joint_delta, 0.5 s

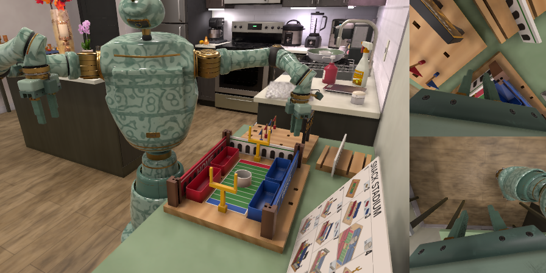R joints 109 59 -79 115 -126 132 115, 431 -272 271, 0 0 -100, -96 26 0, 46. L joints 89 109 -85 111 123 -101 -53, 295 561 138, -1 0 -100, 100 5 -1, 24. Torso joints 283. Base. Camera 1262 154 566, -91 6 -41, 6 100 0

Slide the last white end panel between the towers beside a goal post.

R501500500500500501500500 L451427542186527495597500 B500500500
